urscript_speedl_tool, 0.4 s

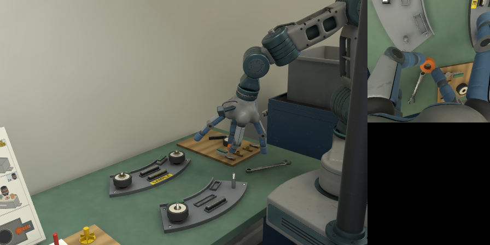R 128 447 1048, -22 96 17, 5 -16 99, 22, tips 0 -20 157, 104 0 153, 0 20 157, -97 0 156. Camera 582, -1 34 94, 100 4 0

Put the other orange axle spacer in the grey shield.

speedl(in_tool([-0.023, -0.097, 0.077, 0.28, -0.47, 0.22]), a=5)
rq_move(244)
set_thumb([0.000, 0.000, 0.000])
set_index([-0.010, 0.000, 0.005])
set_middle([0.000, 0.000, 0.000])
set_ring([0.000, 0.000, 0.000])
